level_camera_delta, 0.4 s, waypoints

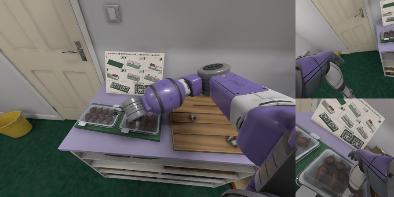R -41 451 332, 0 100 0, 17 0 99, 96, tips 15 -31 111, 21 125 111, 4 125 113, -13 125 109. L -531 171 -141, 0 100 0, 57 0 -82, 96, tips 15 12 123, 21 -106 124, 4 -106 125, -13 -107 122. Base. Head -34 42. Camera 1283, 0 68 74, 100 0 0

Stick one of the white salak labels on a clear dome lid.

R500467501500500500500t500499500i500498501m500501500r500501500 L500500500499500500500 B500500500 E501500
